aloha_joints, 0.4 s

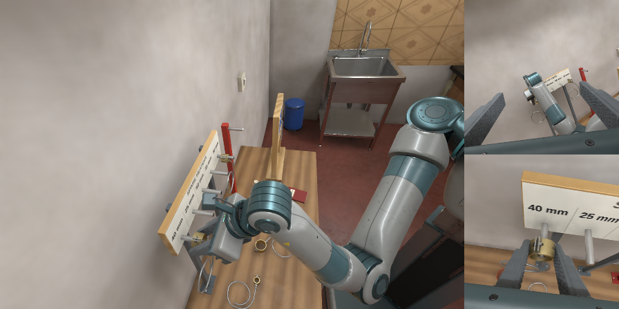R joints 56 -15 22 103 128 104 2, 715 -403 463, 43 -49 -75, -75 -66 0, 39. L joints 67 44 -11 144 -86 62 17, 406 85 754, 33 -94 -7, -93 -30 -22, 128. Torso joints 871. Camera 752 -115 973, -37 -65 -66, -82 56 -10
[1.163, 0.769, -0.185, 2.516, -1.503, 1.074, 0.292, 1.00, 0.975, -0.253, 0.385, 1.801, 2.233, 1.813, 0.032, 0.30, 0.871]

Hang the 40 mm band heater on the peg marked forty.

[1.162, 0.770, -0.183, 2.516, -1.501, 1.073, 0.291, 1.00, 0.976, -0.233, 0.410, 1.759, 2.263, 1.773, 0.046, 0.00, 0.871]
